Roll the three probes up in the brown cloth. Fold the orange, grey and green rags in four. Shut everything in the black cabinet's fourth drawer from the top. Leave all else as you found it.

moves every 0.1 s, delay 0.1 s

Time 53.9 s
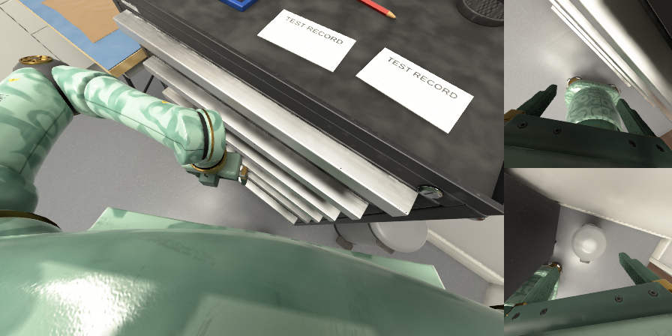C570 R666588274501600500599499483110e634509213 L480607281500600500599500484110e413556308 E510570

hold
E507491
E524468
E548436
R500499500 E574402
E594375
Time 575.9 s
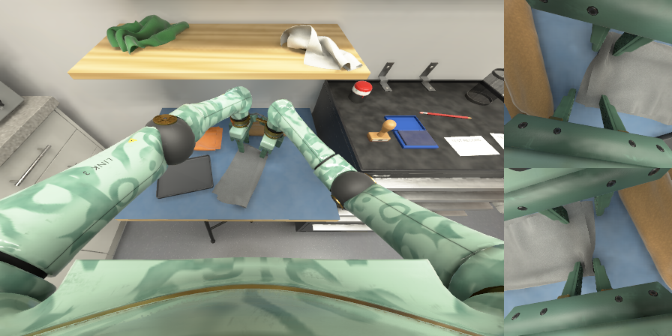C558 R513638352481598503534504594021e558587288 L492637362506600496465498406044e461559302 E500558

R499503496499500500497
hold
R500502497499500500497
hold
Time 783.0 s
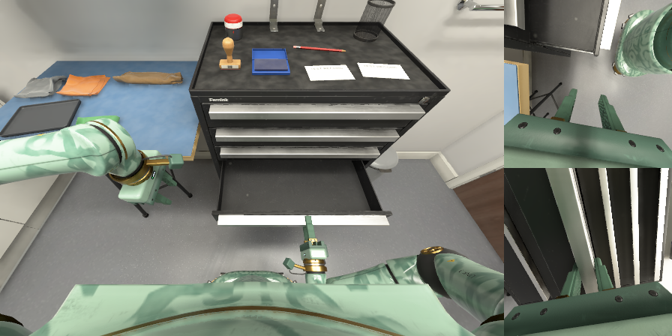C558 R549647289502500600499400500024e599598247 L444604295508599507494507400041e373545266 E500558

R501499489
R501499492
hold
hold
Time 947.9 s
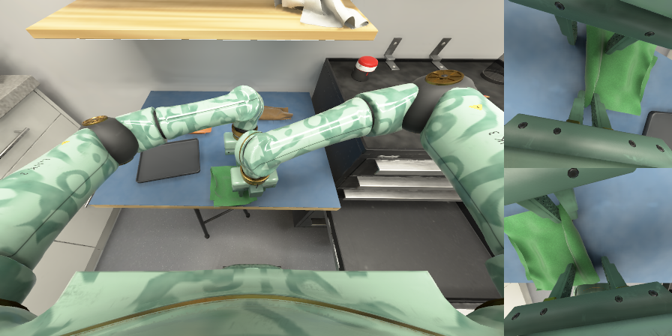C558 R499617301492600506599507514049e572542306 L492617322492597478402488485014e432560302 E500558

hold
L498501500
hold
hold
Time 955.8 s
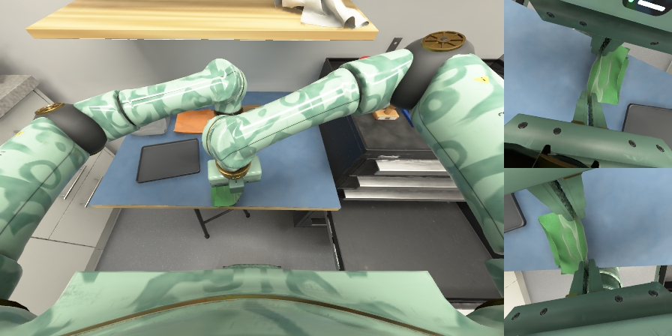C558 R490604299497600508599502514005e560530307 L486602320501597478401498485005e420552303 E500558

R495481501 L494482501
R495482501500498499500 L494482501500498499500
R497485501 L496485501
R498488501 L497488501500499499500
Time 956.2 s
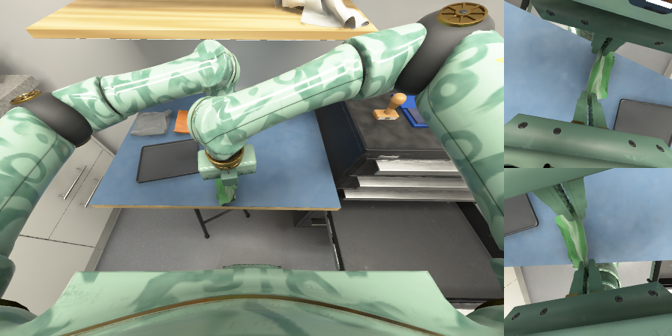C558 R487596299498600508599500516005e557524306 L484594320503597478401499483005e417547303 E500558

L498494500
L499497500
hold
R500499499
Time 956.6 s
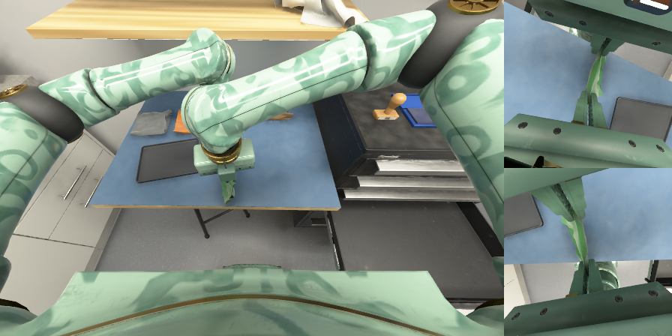C558 R487593300498600508599500517005e557521306 L483591321504597478402500482005e416545303 E500558

hold
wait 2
R502495501501497499500 L500495501500497500500
R504489503501494499500 L500490502501494500500
R506483505500490500500 L500485504501491501500
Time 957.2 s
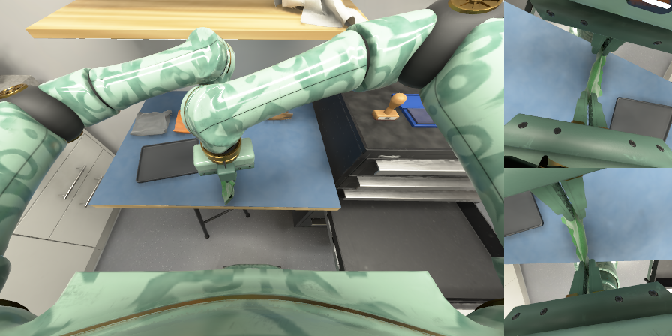C558 R487592300499600508598500518005e557521306 L483590321504597478402500481005e416544303 E500558

R508481507500488500500e515498500 L500483505501489501500
R509484507500487500500 L501485504501487500500
R509490507501486500500 L500490502501487500500
R509494506501486500500 L500494501501487501500
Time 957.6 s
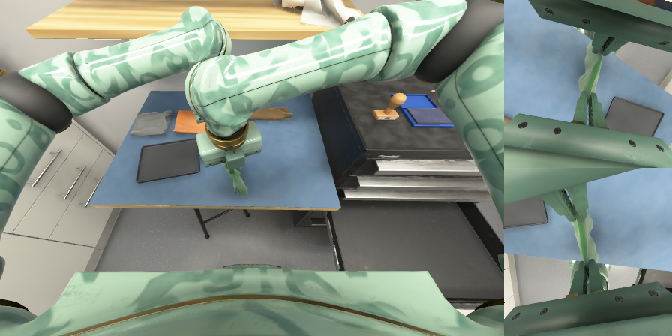C558 R490585303497600508594500534005e562520306 L483584323507598480406500466005e414539303 E500558

R510496506501487500500 L501496500501487501500
R510497506500487501500 L502497500501486500500
R510497506500487501500 L501497500500486500500
R510497506501487500500 L501497500500487501500
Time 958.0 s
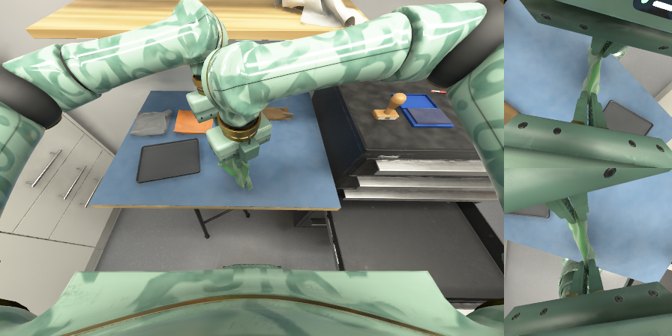C558 R494583306495599509585500553005e569522306 L483582323510598483415500448005e413537303 E500558

R510498506501487500500 L502498499501487501500
R509498505501487500500 L503498499501487501500
R509498505501486500500 L502498499501487500500
R509499506501486501495 L502499499500487500500
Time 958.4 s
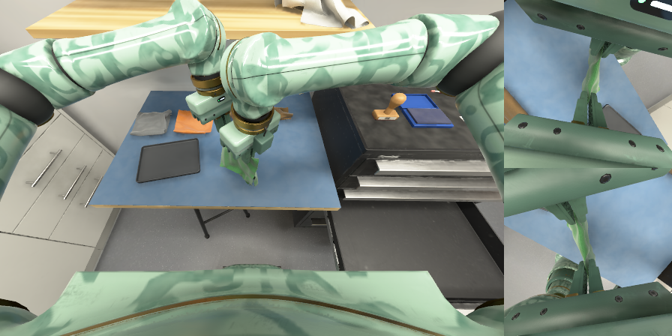C558 R498582308492599508573500568005e574524305 L484581323512598486427499432005e412535302 E500558

R509500505501487501500 L502499499500487500500
R509499505500487501500 L503499500501486501500
R508499505500487500500 L502499499501486501500
R507499506500486500500 L503500498500487500500
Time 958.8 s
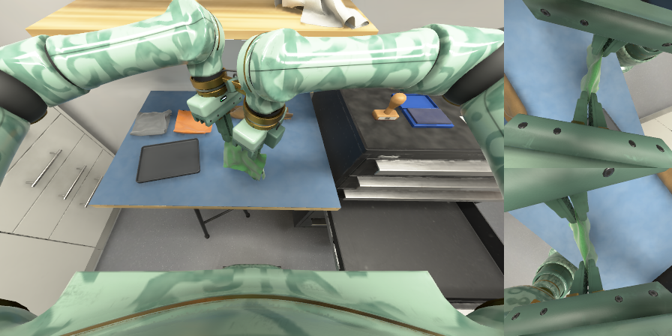C558 R502582311490599508558500581004e580528304 L485581323514599490442500419005e411533302 E500558

R507500506501486501500e509512498 L503500498500487500500
R507500506501487501500e509513498 L503499498500487500500
R507499506500487501500 L503499497500486501500
R507499506500487500500 L503499496500487501500
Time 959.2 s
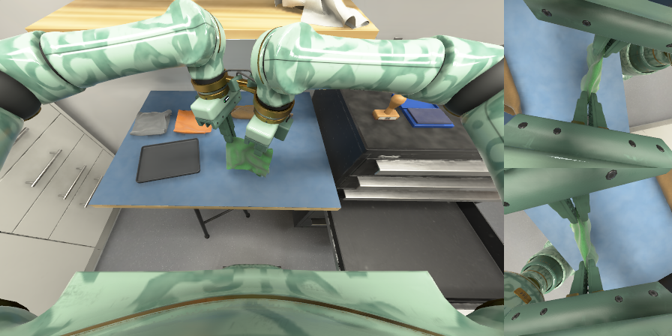C558 R505582313487599506540500591004e584532303 L486581323515599493459500409005e411531302 E500558

R507500505501486500500 L504500495500487500500
R507500505501486501500 L505500495500487500500
R506499506500487501500 L504500496500487500500
R506499506500487501500 L504499495500486500500e502498500
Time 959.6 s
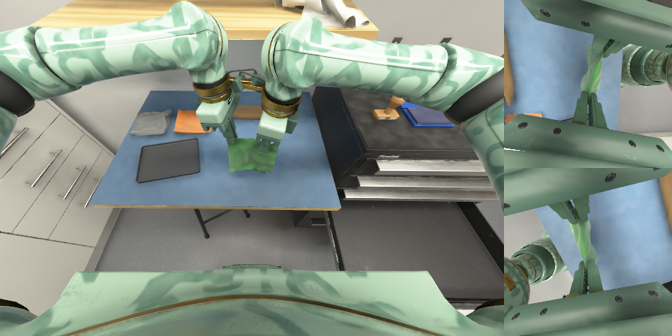C558 R508582316486599504521499598004e587535302 L488581321516599496478499402005e411529302 E500558

R505499506500487501500 L504499495500487501500
R504500505500489500500 L504499495500489501500
R503500503500492500500 L503500497500492500500
R502499501
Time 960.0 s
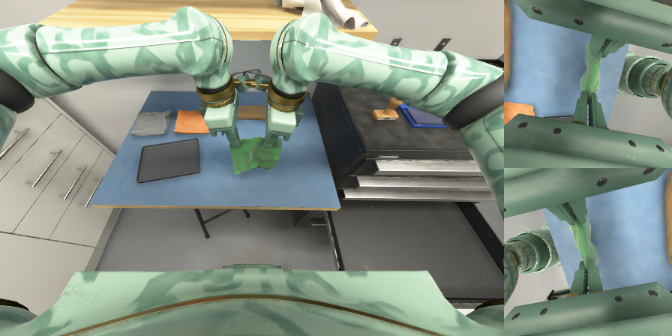C558 R511582319484599500503500600004e589538302 L490581320515599499496499400005e412528302 E500558

hold
L500499499
hold
hold
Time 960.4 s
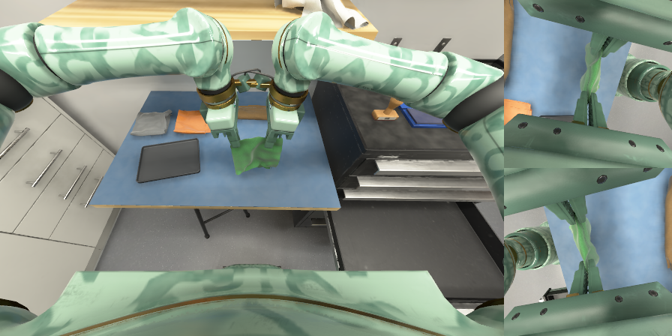C558 R511582319484599500500500600004e589539301 L490581319516599499500499400005e412528302 E500558

hold
B498499500
B491495500
R500499499 B480489500
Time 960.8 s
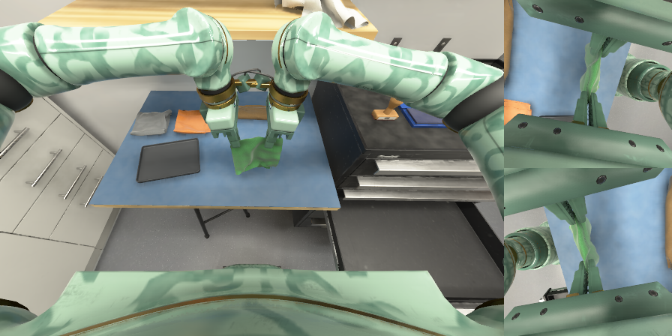C558 R511582319484599500500500600004e589538301 L490581319516599499500499400005e412528302 E500558

B469484501
B461480501
B454476501
B451473501
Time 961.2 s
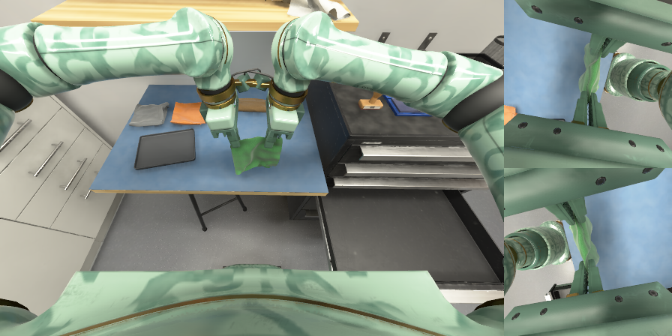C558 R511582319484599500500500600004e588538304 L490581319516599499500499400005e411528305 E500558

B450473501
B450473501
B454476501
B461480501
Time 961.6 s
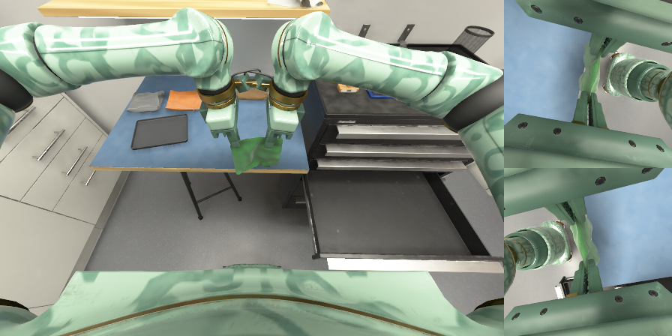C558 R511582319484599500500500600004e588539304 L490581319516599499500499400005e410528305 E500558

B470484500
B481490500
B492495500
B498494500
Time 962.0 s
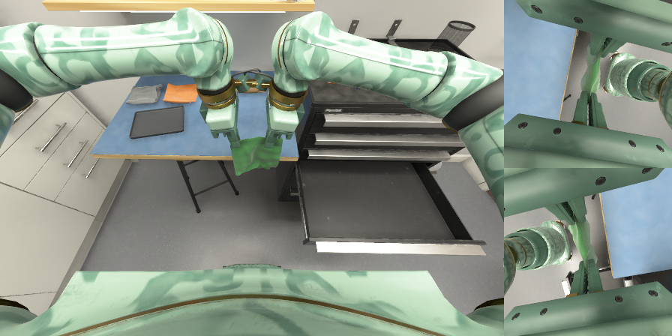C558 R511582319484599500500500600004e588539303 L490581319515599500500500400005e411528303 E500558

B499487500
B498478500
B497470500
B496463500
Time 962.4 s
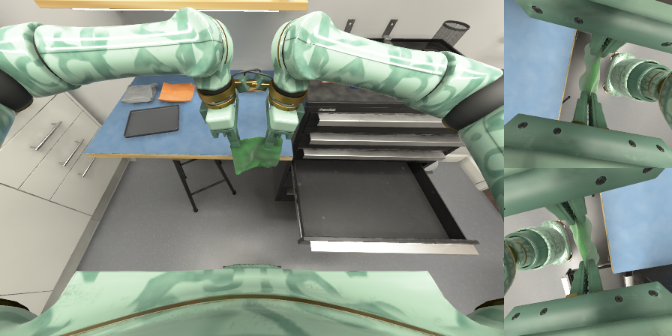C558 R511582319484599500500500600004e587539302 L490581319516599499500499400005e410528302 E500558

B495456500
B495450500
B494445500
B494443500
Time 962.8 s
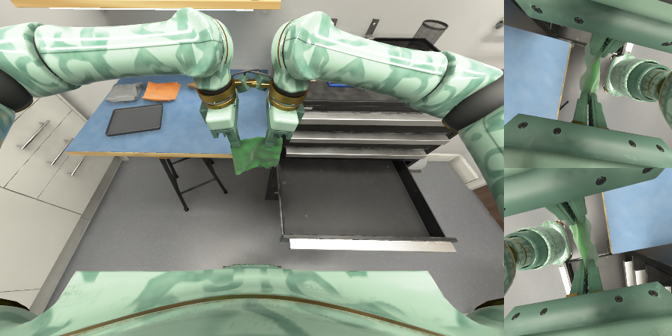C558 R511582319484599500500500600004e586539302 L490581319516599499500499400005e409528303 E500558

B493441500
B493441500
B494444500
B495447500
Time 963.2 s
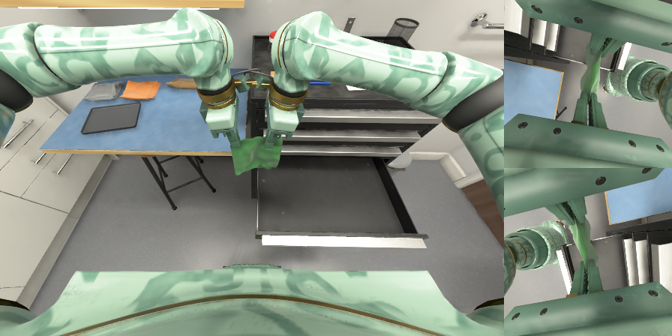C558 R511582319484599500500500600004e585539302 L490581319515599499500499400005e408528303 E500558

B495452500
B495458500
B496464500
B497472500
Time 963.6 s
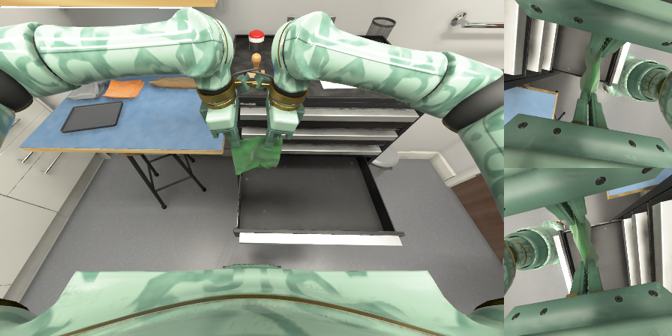C558 R511582319484599500500500600004e587539302 L490581319515599499500499400005e409528302 E500558

B498481500
B498490500
hold
hold
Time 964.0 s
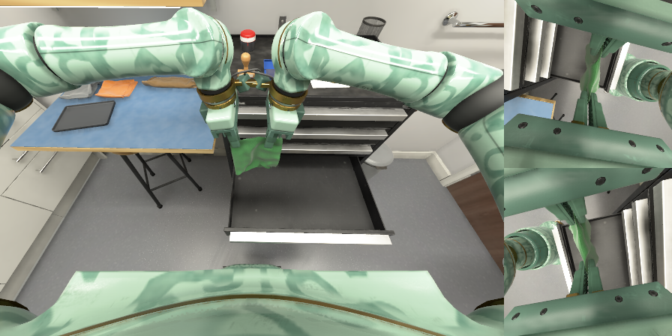C558 R511582319484599500500500600004e588539302 L490581319515599499500499400005e411528302 E500558

hold
hold
hold
hold
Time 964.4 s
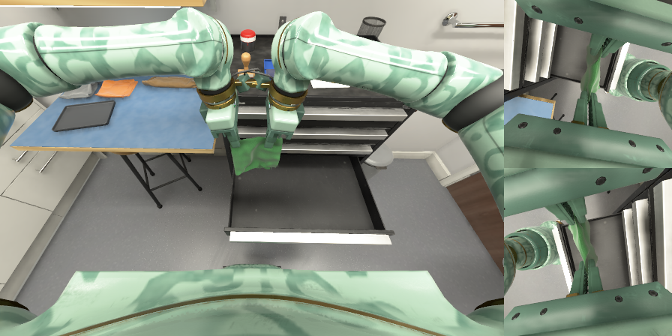C558 R511582319484599500500500600004e589539301 L490581319516599499500499400005e411528302 E500558

hold
hold
hold
hold
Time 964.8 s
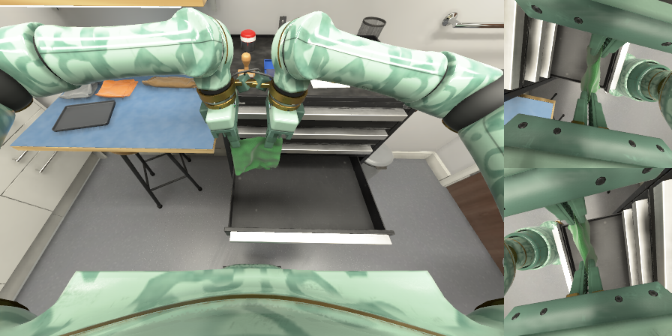C558 R511582319484599500500500600004e589539301 L490581319516599499500499400005e412528302 E500558

hold
hold
hold
hold
